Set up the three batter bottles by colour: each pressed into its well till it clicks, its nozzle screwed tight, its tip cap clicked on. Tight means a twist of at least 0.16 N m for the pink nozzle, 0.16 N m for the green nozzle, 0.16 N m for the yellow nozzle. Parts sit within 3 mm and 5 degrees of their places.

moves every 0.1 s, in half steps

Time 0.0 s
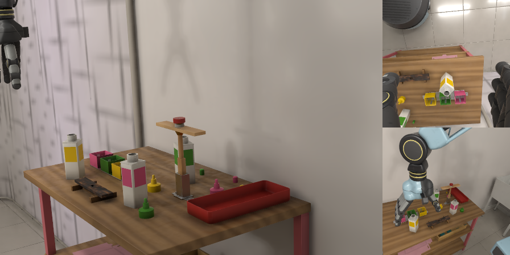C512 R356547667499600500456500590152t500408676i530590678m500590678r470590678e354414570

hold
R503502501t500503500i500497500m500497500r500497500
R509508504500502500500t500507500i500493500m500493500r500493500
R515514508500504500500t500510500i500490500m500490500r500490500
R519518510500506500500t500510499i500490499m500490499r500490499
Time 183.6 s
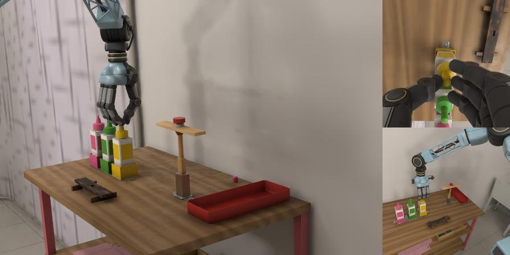C512 R434583683498600497417496444012t500482676i530513677m500518679r470514678e415458586

Rt500499500i500502500m500501500r500502500
Ri500502500m500502500r500502500
Rt500494500i500506500m500505500r500506500
Rt500491499i500509500m500507499r500509500
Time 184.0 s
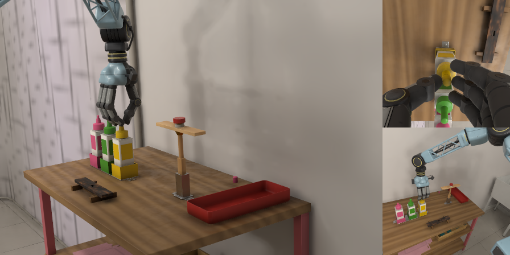C512 R434583683498600497417496444016t500481676i530516677m500520679r470516678e415458586

Rt500489499i500512500m500509499r500511500
Rt500488500i500513501m500510499r500512500
Rt500490501i500511501m500509500r500511501
hold
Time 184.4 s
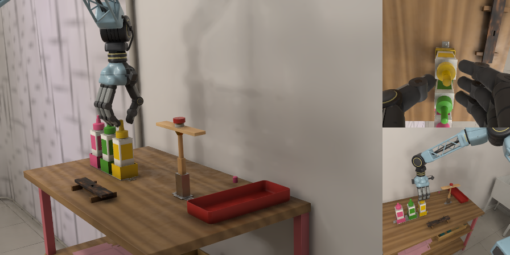C512 R434583683498600497417496444039t500468676i530530678m500531678r470530678e415458586

Rt500496500i500504500r500504500
hold
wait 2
R499502498t500497500i500503500m500503500r500503500
R498508496502500499500t500493500i500506500m500506500r500506500
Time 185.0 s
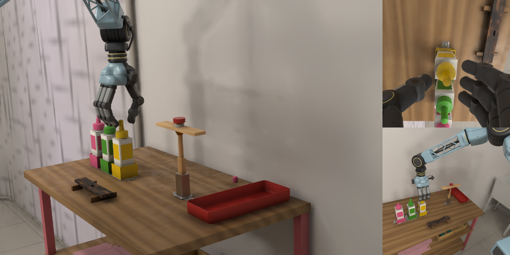C512 R434584683498600497417496444046t500464676i530534678m500534678r470534678e416458586

R498514496504500498500t500491500i500509500m500509500r500509500
R498518496505500497500r500507500
R498530496505500497500i500504500
R499546498
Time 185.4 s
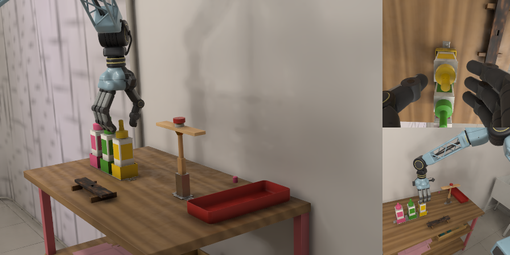C512 R433588683500600500417499444062t500456676i530542678m500542678r470542678e416458586

R500558500
R500566500
R500566500
R499562498
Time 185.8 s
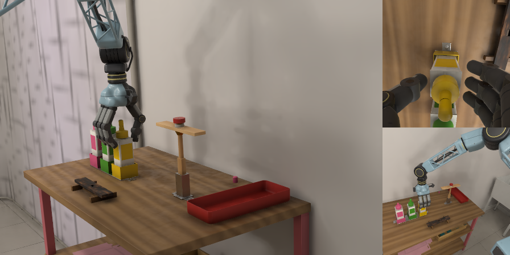C512 R433601683500600500417500445063t500456676i530542678m500542678r470542678e418464590

R500548500
R500536500
R502524499
R501516497
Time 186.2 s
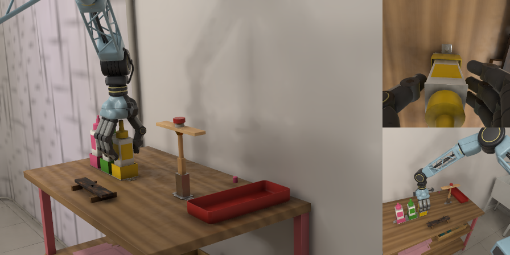C512 R433609683500600500417500444063t500456676i530542678m500542678r470542678e419469592

R499512498
R500510500
R500510500
R499512498
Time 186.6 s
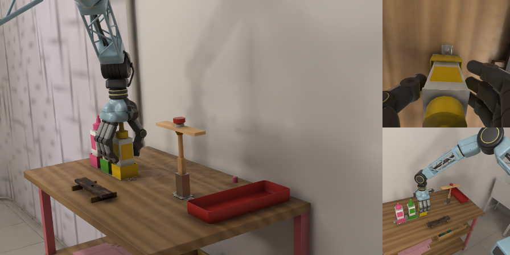C512 R433611683500600500417500444063t500456676i530542678m500542678r470542678e419470593

R499518498
R499522498
R499524498
hold
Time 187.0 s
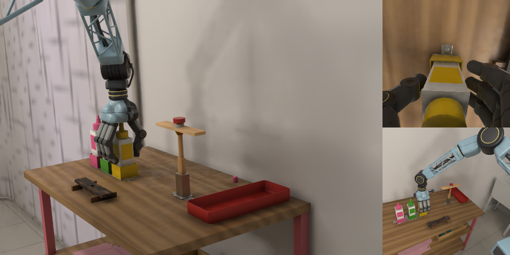C512 R433612683500600501417500445063t500456676i530542678m500542678r470542678e419471593

hold
R499514498
R501506497
R499500498
R499498498
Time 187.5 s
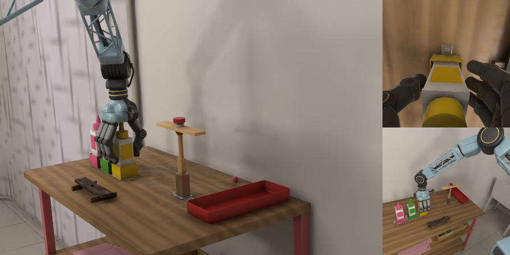C512 R433611682500600500417500444063t500456676i530542678m500542678r470542678e419470593

R500498500
hold
hold
R500472500
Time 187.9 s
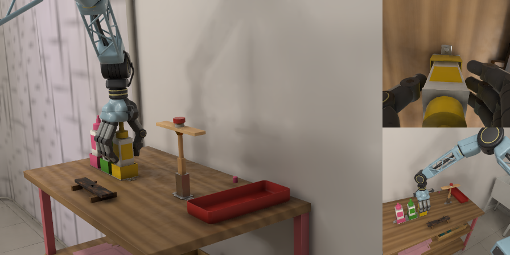C512 R433611682500600500417500444063t500456676i530542678m500542678r470542678e419470593

R500442500
R500410500
R499402498
R500408500
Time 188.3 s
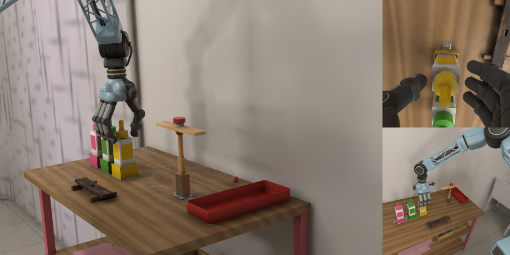C512 R433593683500600500417500444063t500456676i530542678m500543678r470542678e417461588

R499428498
R500458500
hold
hold
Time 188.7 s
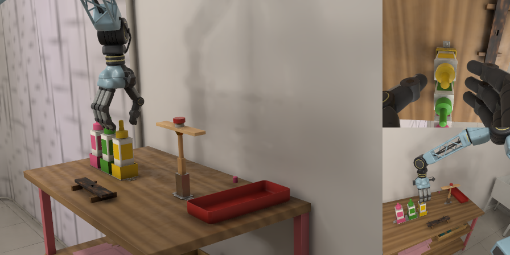C512 R433585683500600500417500444063t500456676i530542678m500543678r470542678e415456585

hold
Ri500501500
Rt500493503i500512502m500507502r500513502
Rt500477505i500535501m500522504r500538501
Rt500462503i500562491m500538502r500557494
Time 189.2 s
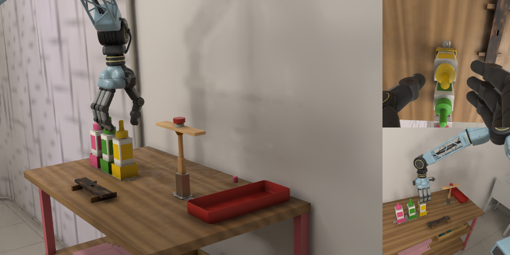C512 R433585683500600500417500444078t500448678i530555680m500550681r470556680e415456585

Rt500460498i500565481m500539498r500559484
Ri500547478m500527496r500545479
Rt500484495i500521486r500524486
Rt500493497i500508493r500513490
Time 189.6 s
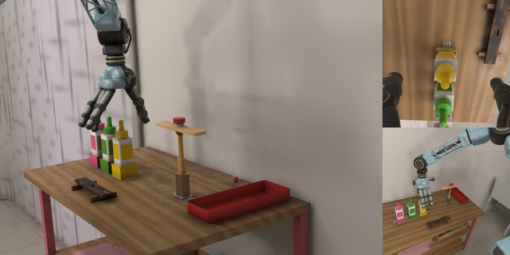C512 R433585683500600500417500444152t500411677i530618662m500589679r470618662e415456585

Ri500506494r500506495
R502500499t500500499m500499499
R512500496500502500500t500504500m500495500r500502498
R524500490501506502500t500508500m500492500
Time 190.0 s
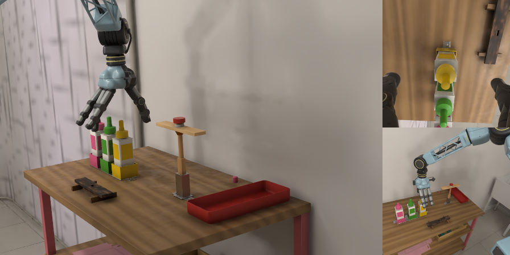C512 R434585682500600500417500445152t500410676i530619662m500588678r470624657e416456585

R535500486501508502500t500510500m500491500
R543500484503510501500t500511499m500490499
R551500482503514501500t500509499m500490499
R557500479503516501500t500507500m500490500
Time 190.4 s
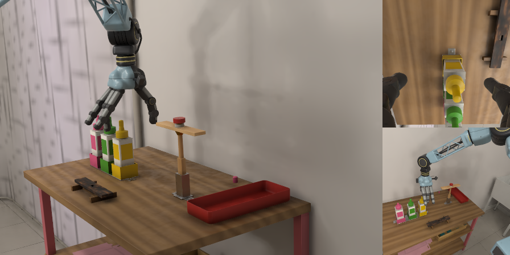C512 R443586679499600501413500451129t500422676i530619662m500575678r470625657e419457582

R558500476504518503500t500506500m500490500
R556500477504520503500t500506500m500489500
R554500478503520501500t500507500m500489500
R553502481503520501500t500508500m500489500
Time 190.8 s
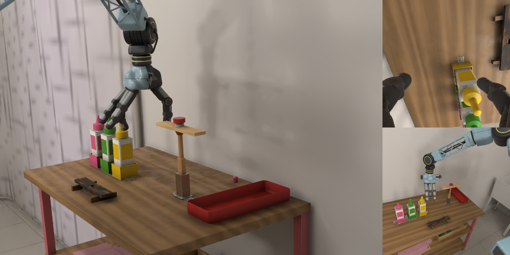C512 R455585675498600504407499464109t500429676i530619662m500562678r470625657e423458577

R551502480504520500500t500508500m500488500
R551500480504520500500t500508500m500488500
R549498481504522500500t500509500m500488500
R545500483504522500500t500509500m500489500
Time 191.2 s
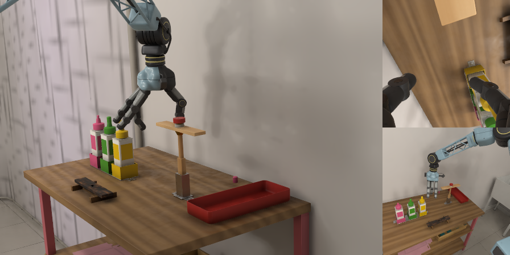C512 R465586671498600507402500479087t500438676i530619662m500548678r470625657e426459574

R545502483504520500500t500509500m500488500
R544500481503520501500t500509500m500488500
R544500481503520501500t500509500m500488500
R543500484504520500500t500510500m500489500
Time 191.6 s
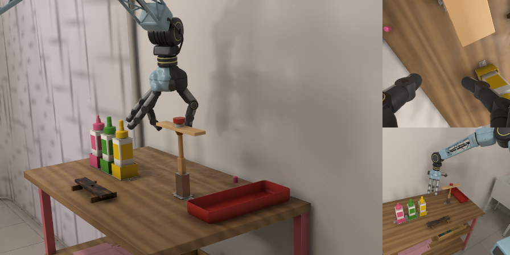C512 R475586667499600509400499494063t500448676i530619662m500534678r470625657e429460571

R542500485504520500500t500511500m500495500
R543500484504520500500t500512500m500496500
R545500483504520500500t500512500
R543500482504520498500t500512500
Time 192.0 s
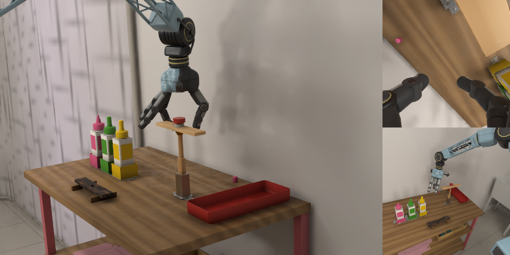C512 R484586664500599513400499508044t500460676i530619662m500528678r470625657e431462569

R541500483504520498500t500504499m500494498r500500501
R542500485504520498500t500515495i500502498m500476491r500495504
R545502483504522498500t500503499i500505495m500501500r500499500
R544504481504522498500t500503500m500501501
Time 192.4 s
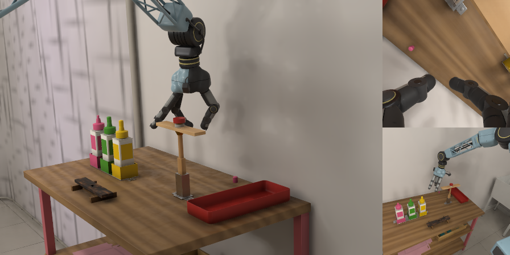C512 R493586661503599515403500524019t500471674i530618663m500514674r470619662e432463567

R543508482506520499500t500499502i500505496m500514504r500503497
R542514485505520497500m500507502r500503497
R541524483504520498500i500505496
R535530488504520498500i500504496r500503497
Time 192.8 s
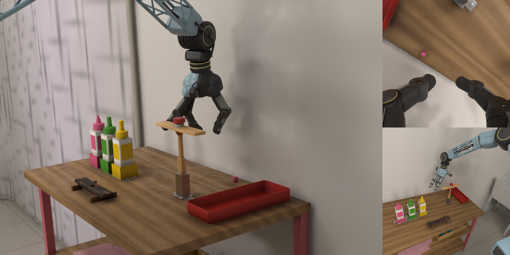C512 R502589657506598517407499538033t500470676i530622659m500527678r470617663e435465566

R534538487504520498500
R532542488504520498500i500503497
R534544487503520496500i500504496
R535546488504520495500r500506495
